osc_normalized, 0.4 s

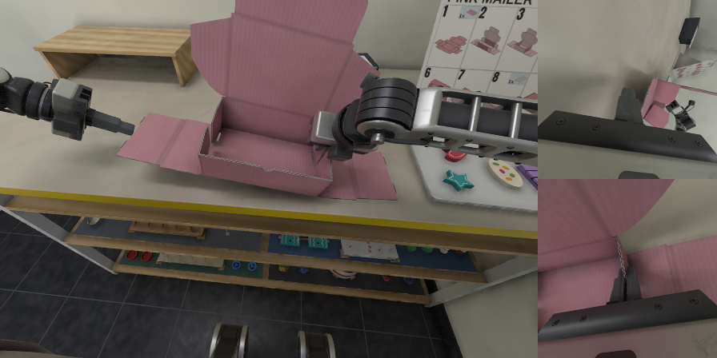R 490 -77 48, 57 19 -80, 3 -98 -20, 2. L 492 359 64, 28 -76 -59, 8 -60 80, 0. Base. Head 5 50. Camera 117 7 369, 64 6 -77, 9 -100 0

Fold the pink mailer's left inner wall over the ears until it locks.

[0.000, 0.000, 0.000, 0.000, 0.000, 0.000, 1.00, 0.017, -0.026, -0.041, 0.008, -0.029, -0.036, 1.00, 0.000, 0.000, 0.000, 0.000, 0.000]
